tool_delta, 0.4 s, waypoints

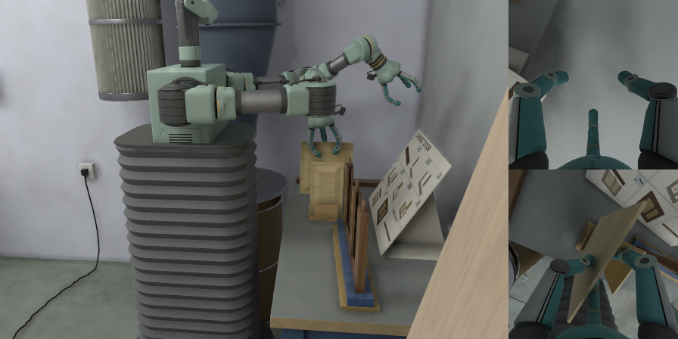R 238 383 1388, 21 98 -2, -13 1 -99, 29, tips 0 -5 145, 26 17 147, -26 17 146. L 554 212 1542, 73 68 10, 28 -42 86, 82, tips 0 49 147, 42 -25 147, -42 -25 147. Base. Camera 600, -1 31 95, 100 2 0

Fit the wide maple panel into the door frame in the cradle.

R504500480500500499485t500512494i500491498m502490498 L500500501500500500501t500500500i500500500m501500499 B501501500
